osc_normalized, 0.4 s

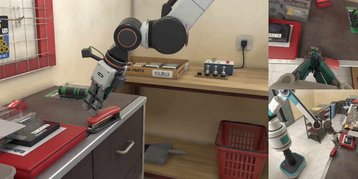R 828 141 982, 49 -7 -87, -14 -99 0, 0. Camera 423 865 1261, 34 -90 -27, -94 -35 1

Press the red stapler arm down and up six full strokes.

[-0.124, 0.017, 0.271, -0.001, 0.004, 0.000, 0.33]
